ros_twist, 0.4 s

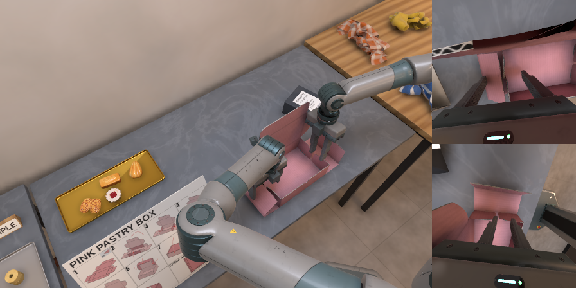R 557 -122 74, -17 7 -98, -99 -3 16, 37. L 569 115 46, 0 -6 -100, 2 -100 6, 100. Base. Camera 244 514 1057, 47 -30 -83, -56 -83 -2

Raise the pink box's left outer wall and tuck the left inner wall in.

right_twist: {linear: {x: 0.000, y: -0.001, z: 0.000}, angular: {x: 0.00, y: 0.00, z: 0.00}}
right_gripper: {position: 0.038}
left_twist: {linear: {x: 0.002, y: -0.066, z: 0.056}, angular: {x: -0.30, y: -0.01, z: 0.00}}
left_gripper: {position: 0.100}
cmd_vel: {linear: {x: 0.000, y: 0.000}, angular: {z: 0.000}}
